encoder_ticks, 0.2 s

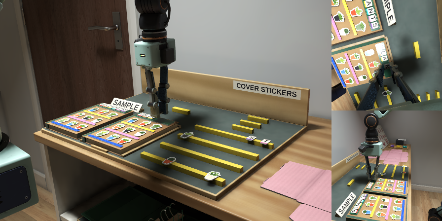R joints -11 43 7 91 -6 47 -76, 556 144 66, 0 0 -100, 99 10 0, 21. Torso joints 345. Camera -84 -603 400, 63 71 -33, 73 -68 -6
1927,2534,2124,3083,1978,2581,1182,21,345

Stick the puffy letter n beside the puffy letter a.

1926,2535,2126,3084,1980,2580,1184,19,345
